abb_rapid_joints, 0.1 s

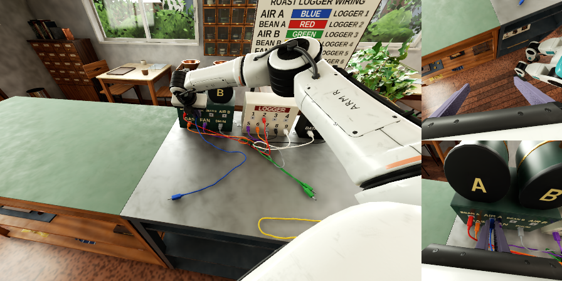R joints 107 20 -125 64 -103 66 88, 714 -283 946, 50 -39 -77, -62 -79 0, 12. L joints 94 97 -69 121 -70 98 -22, 326 393 1021, 17 -20 -97, -77 -64 0, 128. Torso joints 322. Base. Head -29 40. Camera 142 -40 1301, 67 -37 -64, -49 -87 0
T_ROB_R: MoveAbsJ [107.0,19.9,-124.8,63.6,-103.4,65.8,88.0], vmax, fine, tool0;
T_ROB_R: g_MoveTo 11.8;
T_ROB_L: MoveAbsJ [94.5,97.0,-68.5,121.3,-70.3,98.4,-21.8], vmax, fine, tool0;
T_ROB_L: g_MoveTo 128.0;
Set_torso [322.5];
Set_base [0.0,0.0,0.0];
Set_head [-29.0,40.1];

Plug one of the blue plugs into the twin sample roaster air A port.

T_ROB_R: MoveAbsJ [105.2,20.4,-123.0,62.3,-106.4,65.6,87.9], vmax, fine, tool0;
T_ROB_R: g_MoveTo 0.0;
T_ROB_L: MoveAbsJ [94.4,96.6,-68.6,121.0,-70.5,98.4,-21.6], vmax, fine, tool0;
Set_base [0.1,0.0,0.0];
